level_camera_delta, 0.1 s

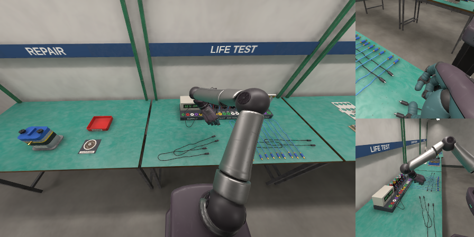R 251 595 516, 46 87 16, 33 1 -94, 11, tips 17 28 106, 17 66 108, 7 44 74, -10 41 66, -21 39 59. Base. Camera 786, 0 74 67, 100 0 0

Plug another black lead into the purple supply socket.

R501544500500500500501t500500500i500501500m500500500r500500500l501500500 B500500500
